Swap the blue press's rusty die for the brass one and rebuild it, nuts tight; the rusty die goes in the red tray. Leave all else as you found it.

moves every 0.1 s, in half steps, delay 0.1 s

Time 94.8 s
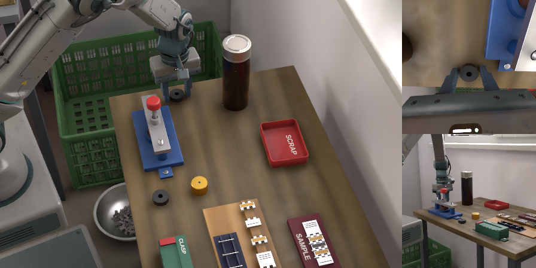C549 R485793534500600500405500468044e453669483

R500492500500500500510
R500474500
R499450498497500499500
R498420492495500498500
R492398479487504495500
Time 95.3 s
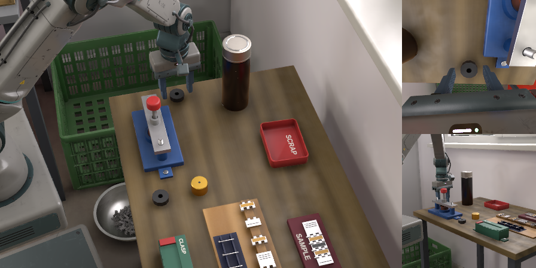C549 R485787533500600499405500468054e450666482

R487388458472506491500
R477394438462508489500
R470410417457510489500
R465432402457510489500
R464462400460510490500
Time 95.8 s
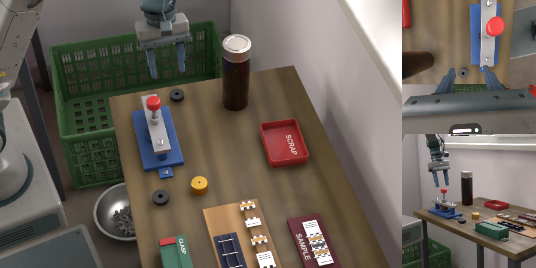C549 R480760520507596474404500473054e431653479

R468490413468508493500
R477518442479504497500
R488546470488502499500
R498574490
R502582499
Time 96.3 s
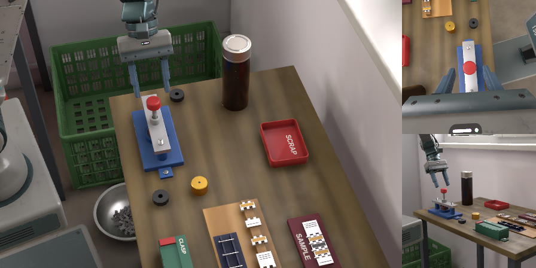C549 R473760502510587451402500479054e425650479

R500570500
R498546501
R500522500
R500506500
hold
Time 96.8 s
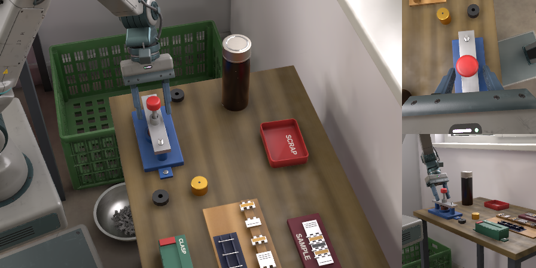C549 R473775502510586451402499479054e435656485

hold
R498508501
R499516503
R499520503
R501518502
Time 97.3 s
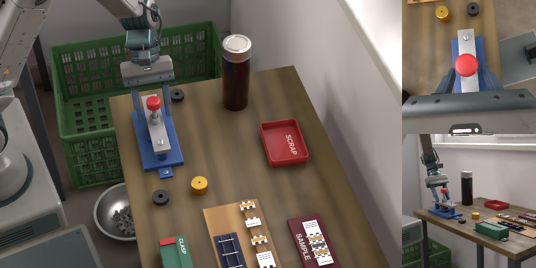C549 R473777502510587451402500479054e436657486

R500512500
hold
hold
R500498500500500500460
R500500500500500500460
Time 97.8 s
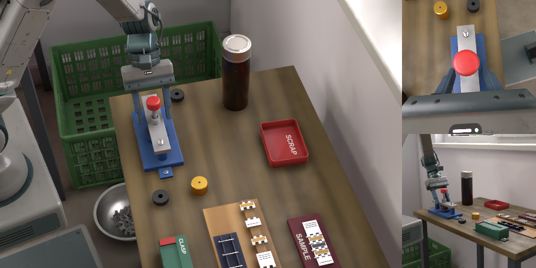C549 R473779502510587451402500479054e437658487

R500500500500500500460
R500500500500500500490
R500500500500500500490
R500500500500500500490
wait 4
R500484500
R500466500
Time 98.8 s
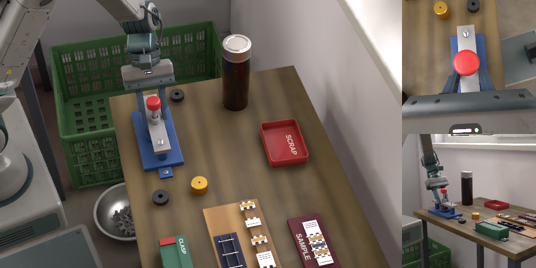C549 R473779502510587451402499479036e437658487

R499452498
R500446500
R512444497499498498500
R528448489499494498500
R561464475500486500500e503496474
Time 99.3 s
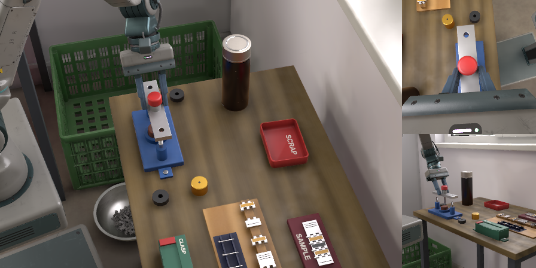C549 R475766502511587451403500478036e430653482

R590482466500476500500
R607508460500472500500
R604530462499470498500
R584556472499472498500
R555570481499476498500
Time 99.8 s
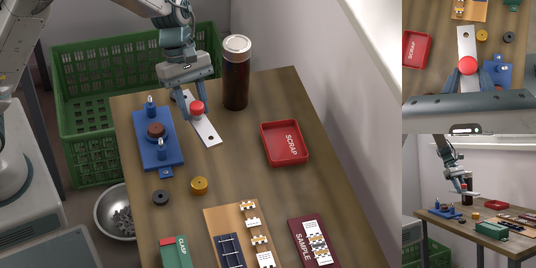C549 R499768493522587456410500456036e437655477

R525572493499484498500
R506566499500492500500
R499556503498496501500
R498548501
R499542503
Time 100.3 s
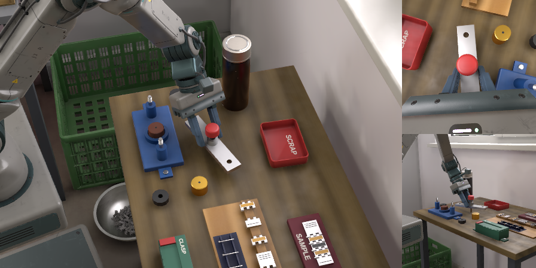C549 R504786491526587458415499447036e449664480

R498536501
R498520501
hold
hold
hold
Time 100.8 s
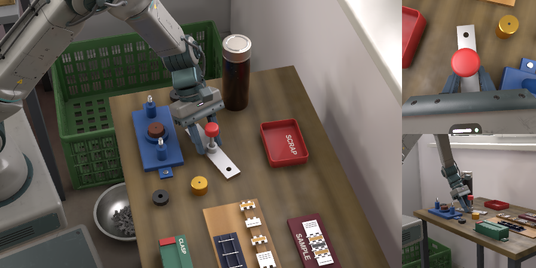C549 R504792491526587457415499447036e452668483

R500498500
hold
hold
hold
hold
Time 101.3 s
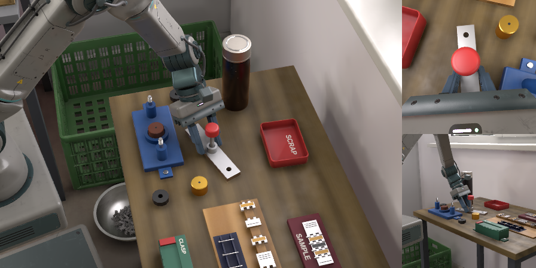C549 R504792491526587457415499447036e452668483

hold
hold
hold
R500500500500500500514
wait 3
R500496500
R499484498
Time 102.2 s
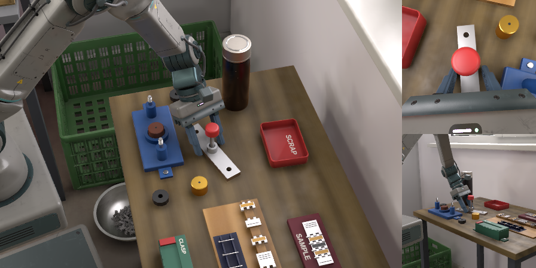C549 R504792491526587457415499447050e452668483

R499466498
R499436498
R500414500
R500408500
R496420502503502501500
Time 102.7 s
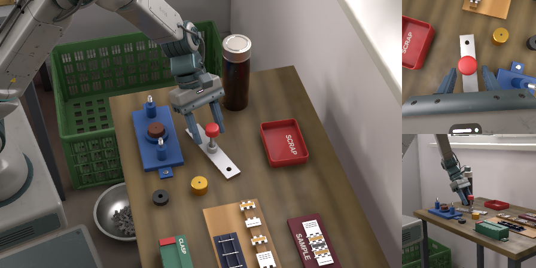C549 R504779491526587457415500447050e445661479

R484442503506506504500
R467466509512510507500
R440484517524518513500
R416498524535526517500
R405510527542530518500
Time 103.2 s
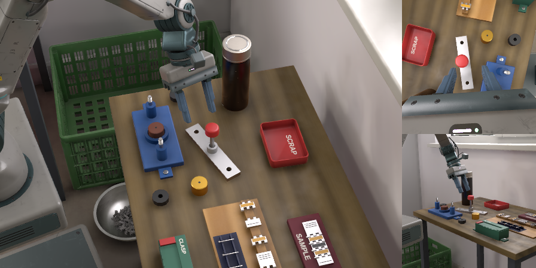C549 R497766493518592465411500454050e434653473

R405524529543530517500
R422540526540526514500
R441550521531522510500
R468548513519514507500
R486540504
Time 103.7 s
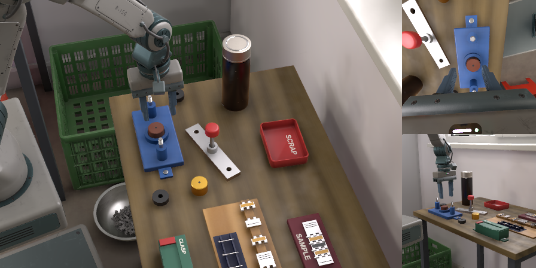C549 R475773500501600497403501477050e427649466

R497524499
hold
hold
hold
R501516502
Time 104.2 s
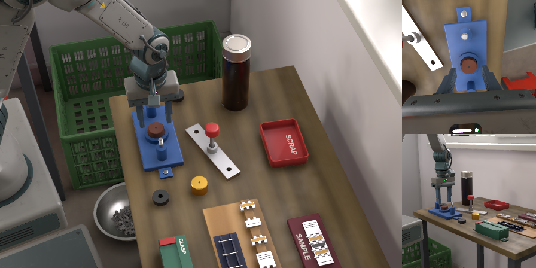C549 R473779500500600500402500479050e431651466

R501530502
R500536500
R499532498
R500518500
R500506500
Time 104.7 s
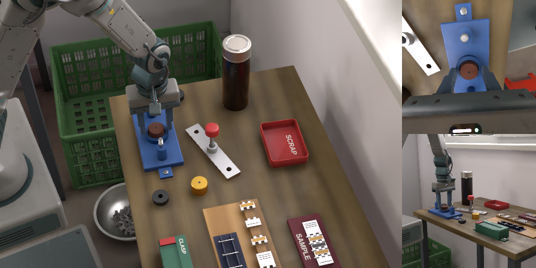C549 R473785500500600500402500479050e436654468

hold
R500498500500500500460
R500500500500500500460
R500500500500500500464
hold
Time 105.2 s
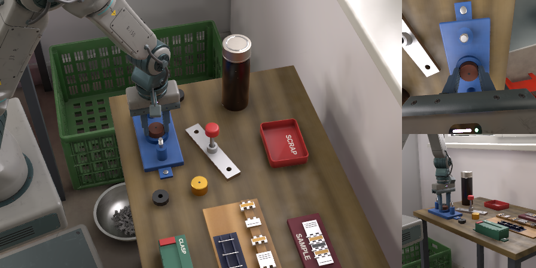C549 R473786500500600500402500479035e437654468

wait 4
R500484500
R502466499
R511442499500506500500
R525428497500514500500
R555426494500532500500
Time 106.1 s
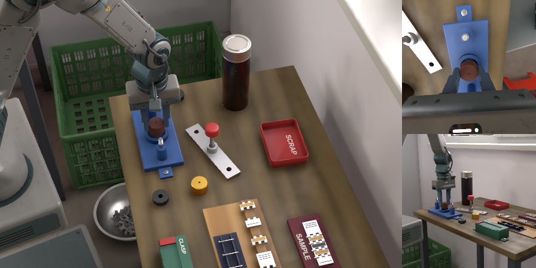C549 R474780500500600500402500481035e432651466

R584432491500546500500
R605448488500554500500
R613464487500556500500
R618478487500558500500
R619488486499558498500
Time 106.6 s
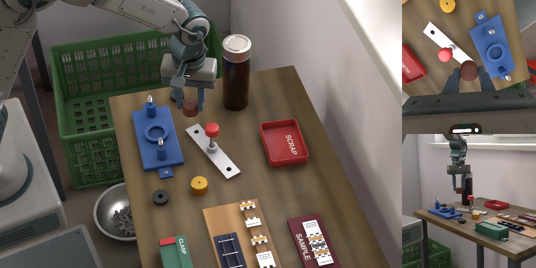C549 R497764498499600500402499522035e435653465

R619500486499558498500e572550503
R619508486501556497500
R619518486502556499500
R614528488500556500500
R599546489499550498500
